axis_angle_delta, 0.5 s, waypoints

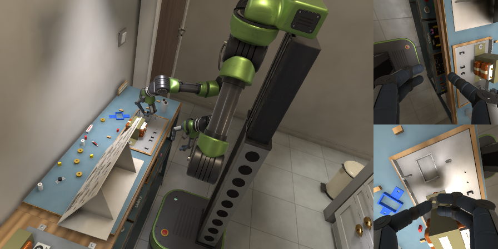R 452 -82 100, 0 -1 -100, -96 26 0, 7, tips 0 -15 129, 12 10 130, -12 8 131. L 219 100 143, 35 0 -94, 90 -27 33, 43, tips 0 30 145, 12 -30 147, -12 -30 147. Base. Camera 135 1051 1021, 6 -78 -62, -95 -23 21

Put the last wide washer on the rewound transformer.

right position: 0.4 2.3 -4.8; rotation: 0.12 -0.01 0.99 5.1; gripper: 0.0; thumb: 0.0 0.3 -0.2; index: 0.0 -0.3 -0.2; middle: 0.0 -0.3 -0.1
left position: 0.0 0.0 0.0; gripper: 4.3; thumb: 0.0 0.0 0.0; index: 0.0 -0.1 0.0; middle: 0.0 0.0 0.0
base: 0.0 0.0 0.0
